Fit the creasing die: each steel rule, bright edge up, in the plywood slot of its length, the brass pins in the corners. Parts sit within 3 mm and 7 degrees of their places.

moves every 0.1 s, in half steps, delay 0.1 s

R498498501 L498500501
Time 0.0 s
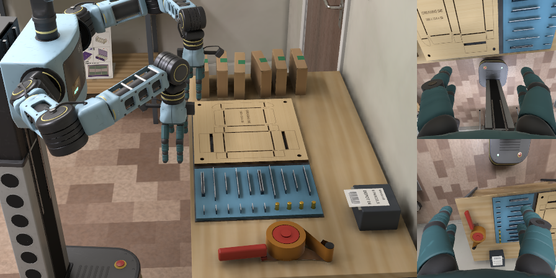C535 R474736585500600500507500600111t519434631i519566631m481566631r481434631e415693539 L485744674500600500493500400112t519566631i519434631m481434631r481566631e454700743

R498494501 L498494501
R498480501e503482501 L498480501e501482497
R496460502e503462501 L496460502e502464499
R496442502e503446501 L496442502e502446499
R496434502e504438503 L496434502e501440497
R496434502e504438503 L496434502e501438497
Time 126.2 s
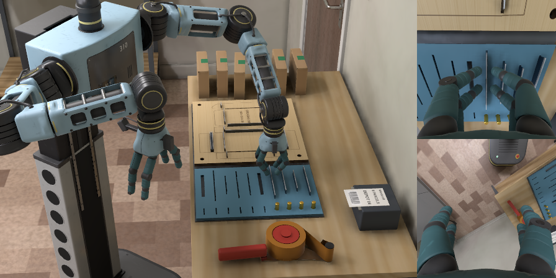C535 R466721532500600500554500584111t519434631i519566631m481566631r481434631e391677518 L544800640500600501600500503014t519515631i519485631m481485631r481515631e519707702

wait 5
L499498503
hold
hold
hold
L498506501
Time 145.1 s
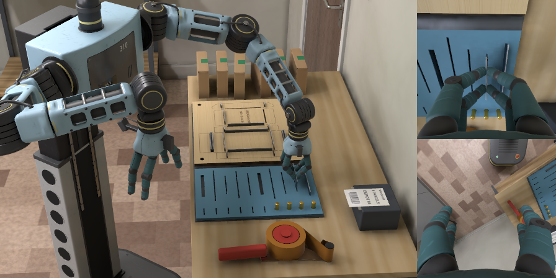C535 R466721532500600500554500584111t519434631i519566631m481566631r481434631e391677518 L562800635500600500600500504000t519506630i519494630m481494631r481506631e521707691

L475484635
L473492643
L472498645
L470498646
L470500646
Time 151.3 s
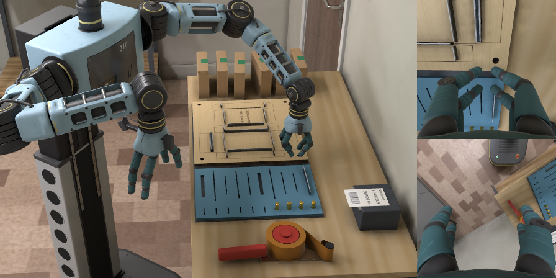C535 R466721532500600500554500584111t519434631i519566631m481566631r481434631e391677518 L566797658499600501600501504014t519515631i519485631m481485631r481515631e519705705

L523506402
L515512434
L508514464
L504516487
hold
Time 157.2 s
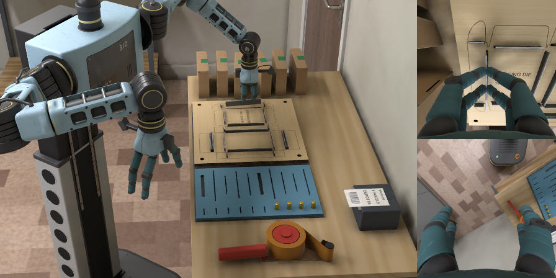C535 R466721532500600500554500584111t519434631i519566631m481566631r481434631e391677518 L532799742500600500504500400000t519505630i519493630m481494631r481506631e472696751

hold
hold
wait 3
L499500498t500486493m500525485
hold
hold
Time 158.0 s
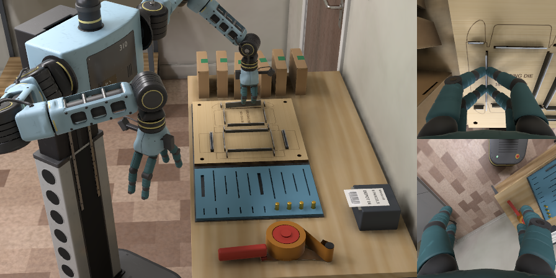C535 R466721532500600500554500584111t519434631i519566631m481566631r481434631e391677518 L532800742500600500504500400000t519505630i519493630m481494631r481506631e473696751

L496498497
hold
hold
hold
L501502502
L503504501500502500500
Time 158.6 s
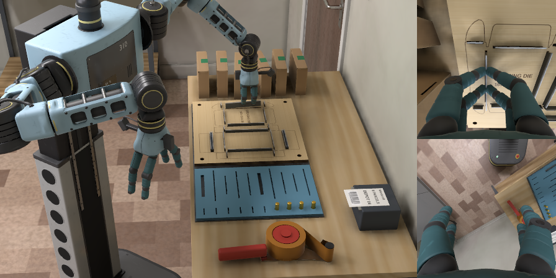C535 R466721532500600500554500584111t519434631i519566631m481566631r481434631e391677518 L532800741500600500504500400000t519505630i519493630m481494631r481506631e473696751

L503508501
L502510499
L500512500
L498512501
L497512499
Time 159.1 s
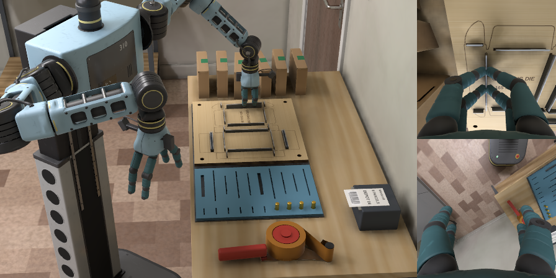C535 R466721532500600500554500584111t519434631i519566631m481566631r481434631e391677518 L532802742500600500503500400000t519505630i519493630m481494631r481506631e475696750

L497512499
hold
hold
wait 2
L498500501
L498492501
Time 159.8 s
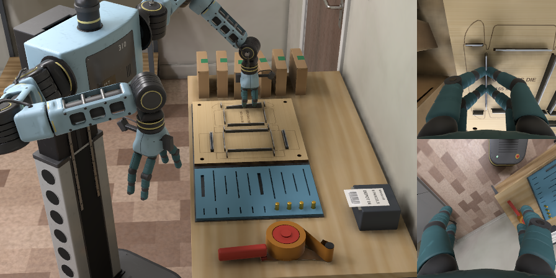C535 R465721532500600500554500584111t519434631i519566631m481566631r481434631e392677518 L532803742501600500503500400000t519505630i519493630m481494631r481506631e476696750

L498486501
L497484499
L497486499
hold
hold
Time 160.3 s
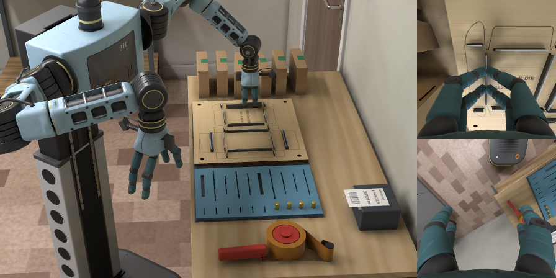C535 R466721532500600500554500584111t519434631i519566631m481566631r481434631e391677518 L533801742500600500503500400000t519506630i519493630m481494631r481506631e475696750

hold
hold
L496502500
L494506501e496506500
L491510500
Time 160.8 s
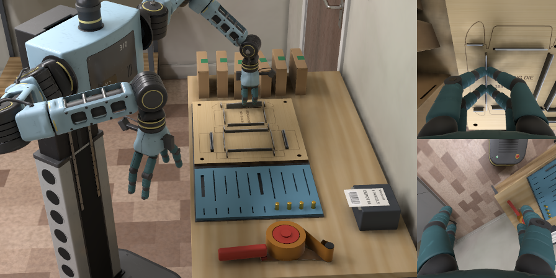C535 R466721532500600500554500584111t519434631i519566631m481566631r481434631e391677518 L532801742500600500503500400000t519506630i519493630m481494631r481506631e475696750

L494512501
L497512499
L497512499
hold
L497504499t500487493i500522487m500525483r500477485
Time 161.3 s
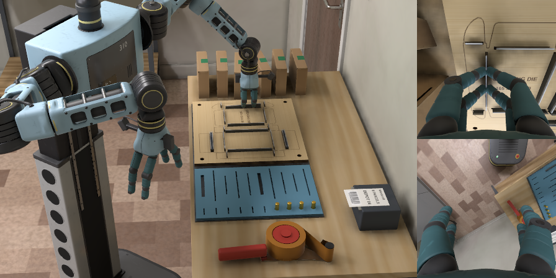C535 R466720532500600500554500584111t519434631i519566631m481566631r481434631e391677518 L532804742500600500503500400000t519506630i519493630m481494631r481506631e475697750

hold
hold
hold
L498500501t500490495i500517491m500519489r500482490
L497502499t500496498i500506497m500507497r500494497
Lt500501500i500499500m500499500r500501500
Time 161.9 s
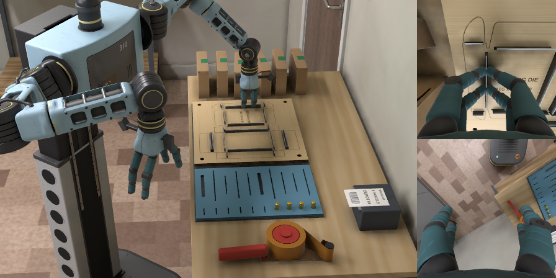C535 R466721532500600500554500584111t519434631i519566631m481566631r481434631e391677518 L532804742500600500503500400000t519506630i519493630m481494630r481506630e476697750

L497498499t500503500i500497500m500497500r500503500
L498482501t500505500i500495500m500495500r500505500
L499466494t500512500i500488500m500488500r500512500
L499452469500496500500t500510500i500491500m500490500r500510500
L503448436500492500500
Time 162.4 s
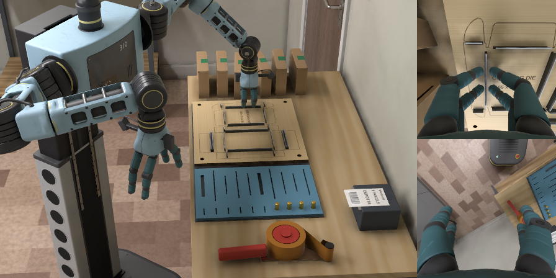C535 R466720532500600500554500584111t519434631i519566631m481566631r481434631e391677518 L532802741500600500503500400013t519515631i519485631m481486631r481514631e475697750

L506460400500488500500i500498500m500497500
L507476375500486500500e528504490
L508490360500484500500e550508483
L509496353500484500500e561514475
L508498351500484500500
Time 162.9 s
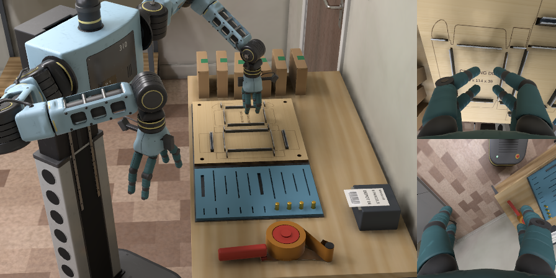C535 R466721532500600500554500584111t519434631i519566631m481566631r481434631e392677518 L533796720500600500512500401021t519519631i519482631m481481631r481519631e477696749

L507498352500484500500
L507498352499484498500
L507498352497484499500
L508498351497484499500
L508498351498484501500
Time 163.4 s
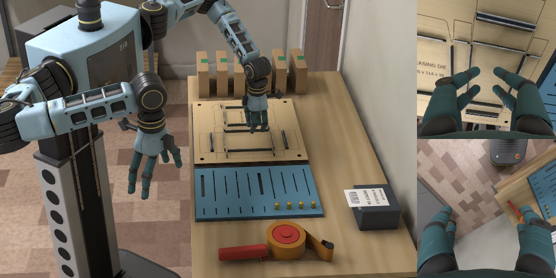C535 R466721532500600500554500584111t519434631i519566631m481566631r481434631e391677518 L535796690500600501523501403021t519519631i519482631m481481631r481519631e493698741

L508498351500484500500
L507498354500484500500
L507498352499484498500e577512392
L507498352497484499500
L508498351497484499500
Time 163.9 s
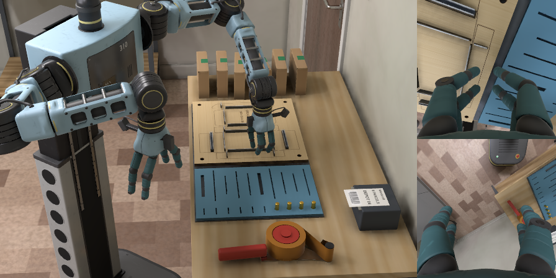C535 R466721532500600500554500584111t519434631i519566631m481566631r481434631e391677518 L537796660500600501533501406021t519519631i519482631m481481631r481519631e511702723

L509498353497484499500
L507498354499484498500
L507498352499484498500
L507498352499484498500
L507498354497484499500
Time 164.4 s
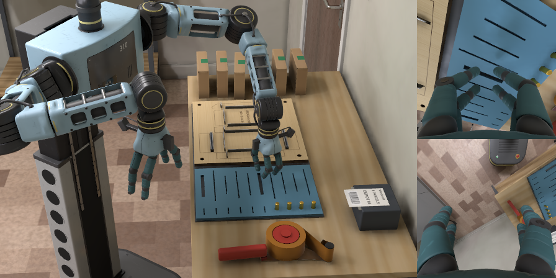C535 R466721532500600500554500584111t519434631i519566631m481566631r481434631e391677518 L539796630500600501544501410021t519519631i519482631m481481631r481519631e520705698

L508498359497484499500
L507500370497486499500
L505506396499488498500
L503510428499492498500
L503514462
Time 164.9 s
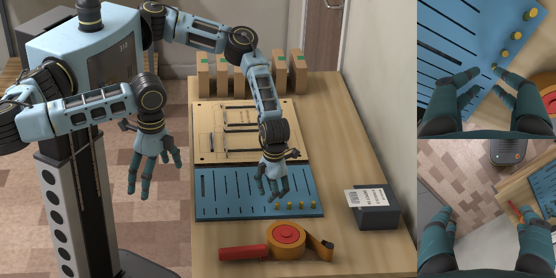C535 R466721532500600500554500584111t519434631i519566631m481566631r481434631e391677518 L541796604499600501553501415021t519519631i519482631m481481631r481519631e520710672

L502516486
L501512497
hold
hold
hold
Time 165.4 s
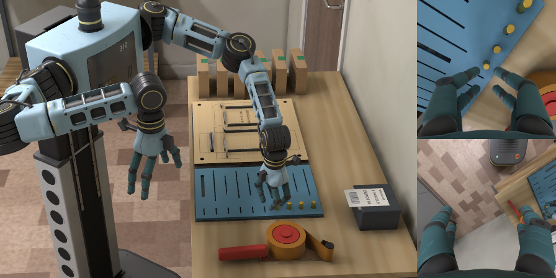C535 R466721532500600500554500584111t519434631i519566631m481566631r481434631e391677518 L541799600500600500554500416021t519519631i519482631m481481631r481519631e518712666

hold
hold
hold
L501498506
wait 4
L497508504
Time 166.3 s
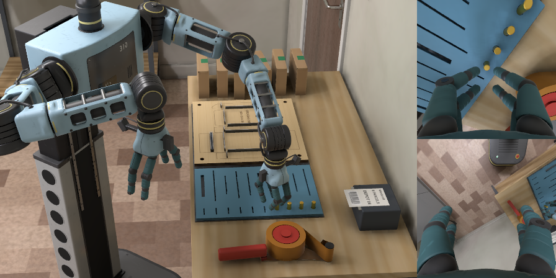C535 R466721532500600500554500584111t519434631i519566631m481566631r481434631e391677518 L541799601500600500554500416021t519519631i519482631m481481631r481519631e518712667

L497518504
L496526502t500497499i500504499m500504499r500495499
L496526502t500498500i500501500m500502500r500498500
L498522501t500498500i500504499m500504499r500496499
L499514503t500500501i500500501m500500501r500500501
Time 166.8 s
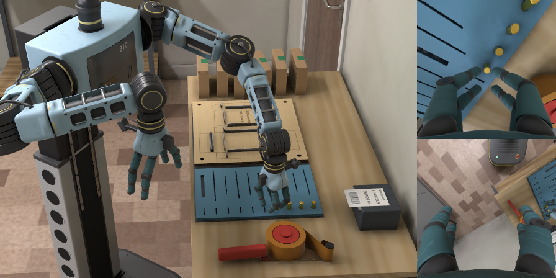C535 R466721532500600500554500584111t519434631i519566631m481566631r481434631e391677518 L541803601500600500554500416018t519517630i519483630m481483630r481517630e517714666

L499508503t500498499i500504499m500504499r500496499
Lt500501501i500498501m500498501r500502501
Lt500500501i500499501m500499501r500501501
Lt500497501i500503501m500503501r500497501
Lt500495500
Lt500494500i500505500m500505500r500495500
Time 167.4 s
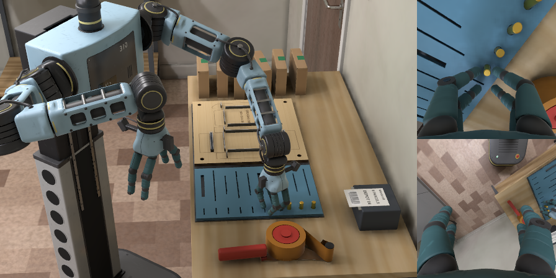C535 R466721532500600500554500584111t519434631i519566631m481566631r481434631e391677518 L541804601500600500554500416016t519517631i519484631m481484631r481516631e516715665

Lt500494500i500505500m500505500r500495500
Lt500499500i500501500m500505500r500495500
Lm500505500r500495500
Lt500501499m500505500r500495500
Lt500497499i500504499m500501500r500499500
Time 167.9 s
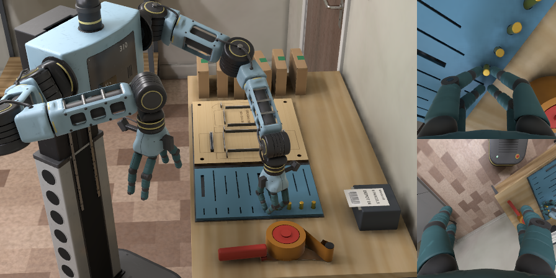C535 R466721532500600500554500584111t519434631i519566631m481566631r481434631e391677518 L541804600500600500554500416009t519512632i519487632m481490631r481509631e516715665

Lt500493498i500509497m500506497r500494497
Lt500489496i500514494m500511494r500489494
Lt500489496i500517493m500513493r500487493
hold
Lt500490496
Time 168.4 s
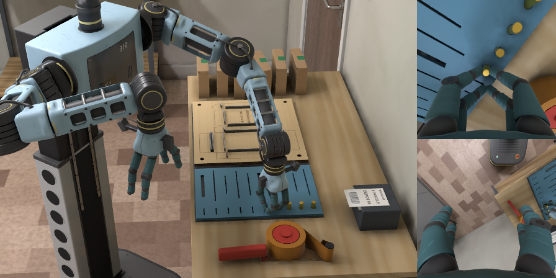C535 R466721532500600500554500584111t519434631i519566631m481566631r481434631e391677518 L541804601500600500554500416007t519511631i519488632m481494630r481506630e516715665

hold
L499496503
L499490503
L499484503
L497470504
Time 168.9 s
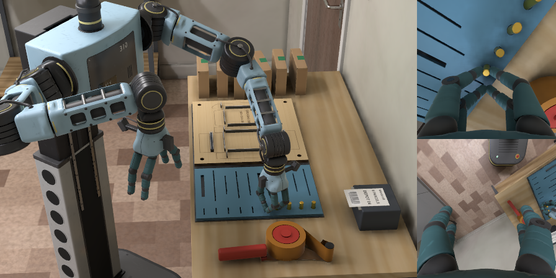C535 R466721532500600500554500584111t519434631i519566631m481566631r481434631e391677518 L541804601500600500554500416006t519511631i519488632m481494630r481505630e517715665

L500458509e511472512
L502448535
L508446568
L514460605
L516476631
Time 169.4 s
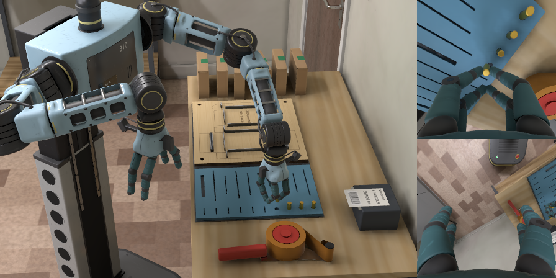C535 R466721531500600500554500584111t519434631i519566631m481566631r481434631e391677518 L542796605500600500554500416006t519511631i519488632m481494630r481505630e520709671

L518490646
L519496653
L519498653
L519500653
L518500651
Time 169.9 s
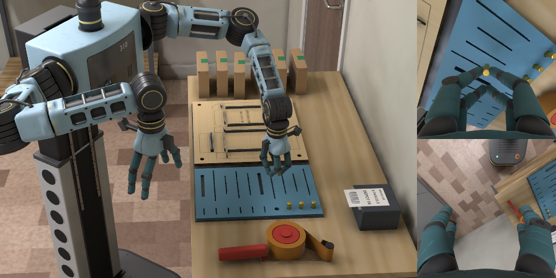C535 R466721532500600500554500584111t519434631i519566631m481566631r481434631e391677518 L546793632500600500554499416006t519511631i519488632m481494630r481505630e521705697

L518500651
L518498651
L518498651
L518498651
L518500651
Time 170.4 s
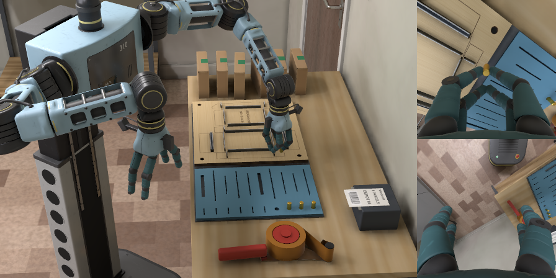C535 R466721532500600500554500584111t519434631i519566631m481566631r481434631e391677518 L550793662500600500554500416006t519511631i519488632m481494630r481505630e513702719

L519498650
L519498650
L519498650
L519498650
L519498650
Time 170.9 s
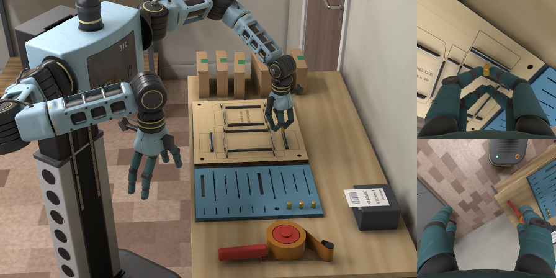C535 R466721532500600500554500584111t519434631i519566631m481566631r481434631e391677518 L554793690500600500554500416006t519511631i519488632m481494630r481505630e502700734

L518498651
L518498651
L518498648
L518498648
L519500645
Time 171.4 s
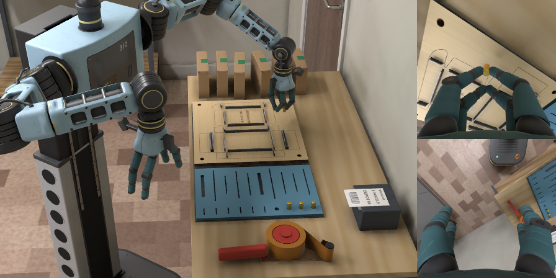C535 R466721532500600500554500584111t519434631i519566631m481566631r481434631e391677518 L559793720500600499554500416006t519511631i519488632m481494630r481505630e495699739

L516508629
L512516606
L507524571
L503526537
L500524513
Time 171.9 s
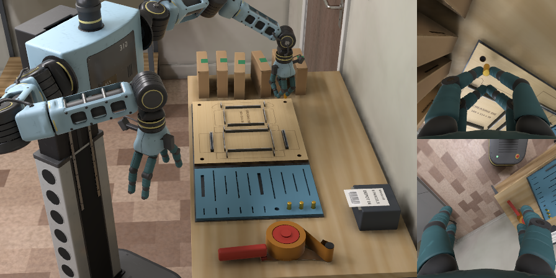C535 R466720532500600500554500584111t519434631i519566631m481566631r481434631e391677518 L562796747499600499554500416006t519511631i519488632m481494630r481505630e498701737

L497518504
hold
L497504499
hold
hold
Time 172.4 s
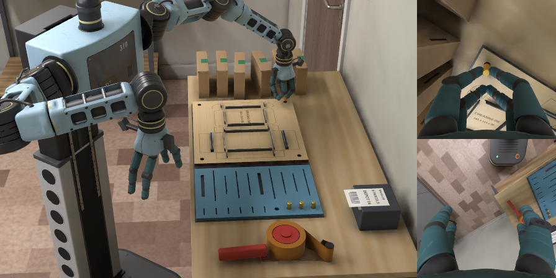C535 R466721532500600500554500584111t519434631i519566631m481566631r481434631e391677518 L563800749500600500554500416006t519511631i519488632m481494630r481505630e500703735

hold
L497498499
hold
L496498497i500517492
hold
L496496497
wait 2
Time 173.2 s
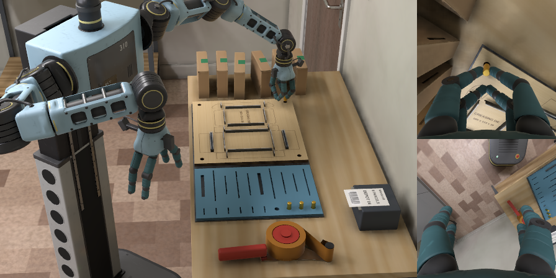C535 R466721532500600500554500584111t519434631i519566631m481566631r481434631e391677518 L563800749500600500554500416006t519511631i519488631m481494630r481505630e500703735

hold
L497502499
L497506499500498500500
L497510499
L497510499
L497512499
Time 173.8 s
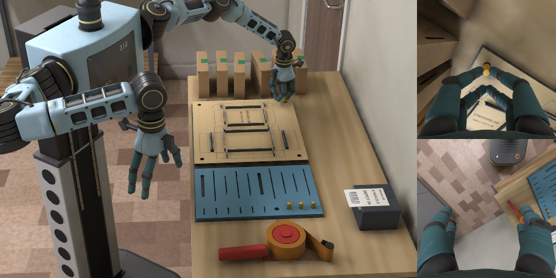C535 R466721532500600500554500584111t519434631i519566631m481566631r481434631e391677518 L563801749500600500554500416006t519511631i519488631m481494630r481505630e500703735

L497510499
L497508499
hold
L497500499
hold
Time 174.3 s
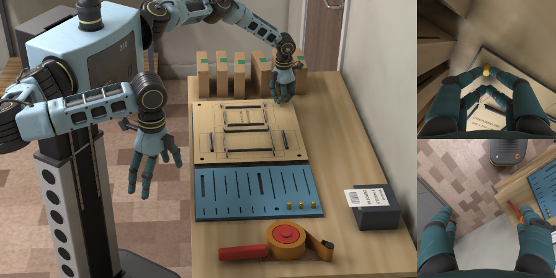C535 R466721532500600500554500584111t519434631i519566631m481566631r481434631e391677518 L563803749500600500554500416006t519511631i519488631m481494630r481505630e501705734

hold
L497504499t500495498i500509496m500506497r500494497
L497508499t500499500i500500499m500501500r500501500
Lt500502500i500498500m500498500r500502500
L497500499t500504500i500496500m500496500r500504500
L497484499t500509500i500492500m500489500r500510500
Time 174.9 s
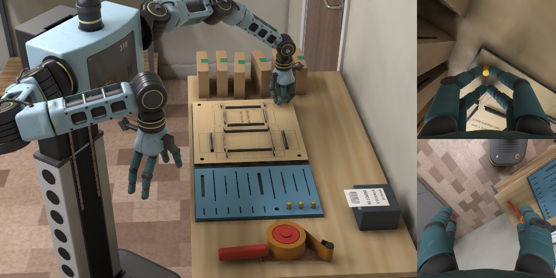C535 R466721532500600500554500584111t519434631i519566631m481566631r481434631e391677518 L563804749500600500554500416009t519512632i519486632m481493630r481507631e502705733

L497468495r500510500
L494454471500504500500t500504500i500497500m500492501
L492450441500506500500m500495501r500505501
L490458406500510500500
L487472380500512500500
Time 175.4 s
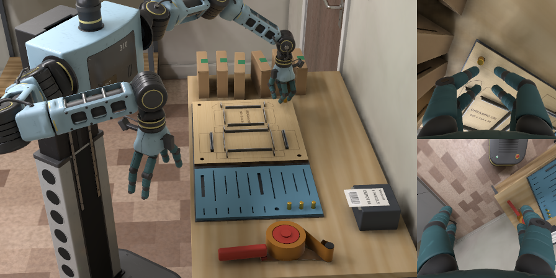C535 R466720532500600500554500584111t519434631i519566631m481566631r481434631e391677518 L562799745500600500553500415023t519520631i519480632m481483631r481517631e499702736

L486486365500514500500m500499500r500501500
L488494360499516498500
L487498358499516498500
L484498357498516501500
L484498357498514501500
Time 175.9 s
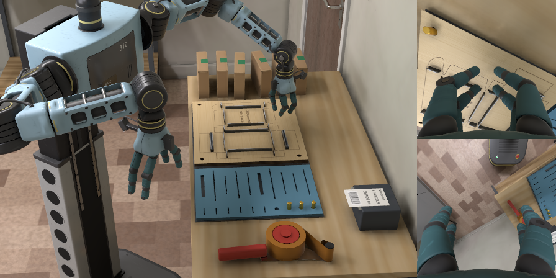C535 R466721532500600500554500584111t519434631i519566631m481566631r481434631e391677518 L560796717500600501544500410023t519520631i519481632m481481631r481519631e497700738

L484498357498514501500
L485498359500514500500
L485498359500516500500e547510448
L485498359500516500500
L487496358497516499500
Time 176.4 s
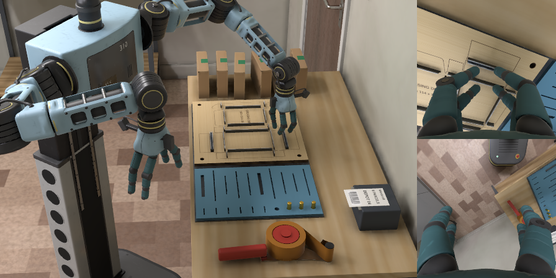C535 R466721532500600500554500584111t519434631i519566631m481566631r481434631e391677518 L557796688500600501534501406023t519520631i519481632m481481631r481519631e504702731

L485498359498514501500
L485498359498514501500
L484498357500514500500
L485498359499516498500
L485498359499516498500
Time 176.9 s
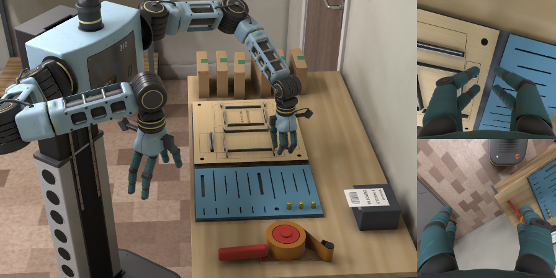C535 R466721532500600500554500584111t519434631i519566631m481566631r481434631e391677518 L555796659500600501524501403023t519520631i519481632m481481631r481519631e514705716

L485498359497516499500
L485498359498514501500
L483498360500514500500
L482498358499514498500e512514376
L485498359499516498500
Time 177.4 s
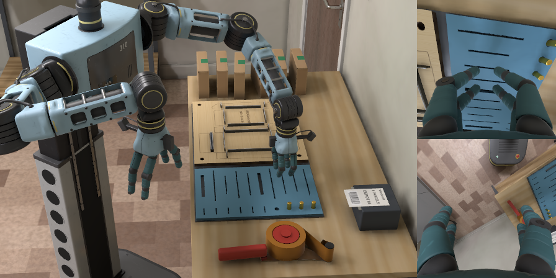C535 R466721532500600500554500584111t519434631i519566631m481566631r481434631e391677518 L552796631499600501514501401023t519520631i519481632m481481631r481519631e520709695

L486498365499514498500
L485502377497514499500
L489506404497510499500
L492512437
L497514468499504498500
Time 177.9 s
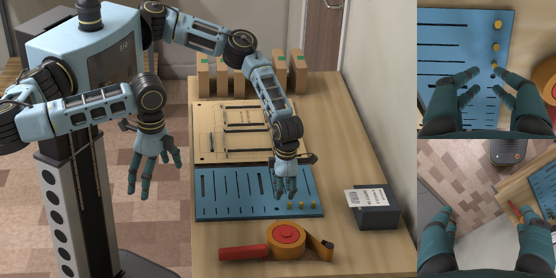C535 R466721532500600500554500584111t519434631i519566631m481566631r481434631e391677518 L550796606499600500505500400023t519520631i519481632m481481631r481519631e519712671

L498514488
L499510498
hold
hold
hold
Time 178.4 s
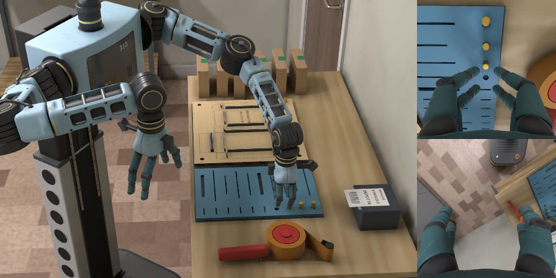C535 R466721532500600500554500584111t519434631i519566631m481566631r481434631e391677518 L549799603500600500503500400023t519520631i519481632m481481631r481519631e517714666

hold
hold
hold
L498500505
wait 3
L499498503
hold
hold
L499508503
L499518503t500498499i500502499m500502499r500499499
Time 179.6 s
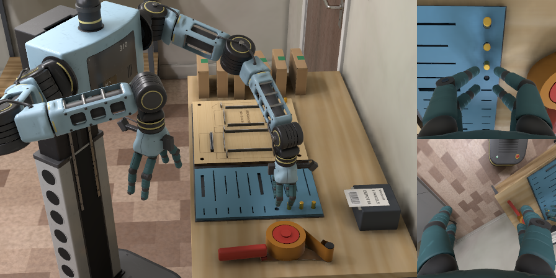C535 R466721532500600500554500584111t519434631i519566631m481566631r481434631e391677518 L550799603500600500503500400023t519520631i519481632m481481631r481519631e517714666

L498526501t500495498i500507498m500507498r500494498
L498526501t500499500i500501500m500501500r500499500
L498520501t500497499i500506498m500505499r500495499
L497514504t500494498i500510496m500509497r500491497
Lt500500501i500499501m500499501r500501501
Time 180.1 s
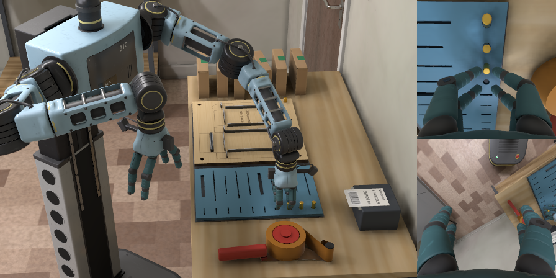C535 R466721532500600500554500584111t519434631i519566631m481566631r481434631e391677518 L550803603500600500503500400017t519517631i519484631m481484630r481516630e516717665

L499502503t500502501
Lt500503502i500494502m500494502
Li500498501m500503501r500497501
Lt500501500
Lr500495500
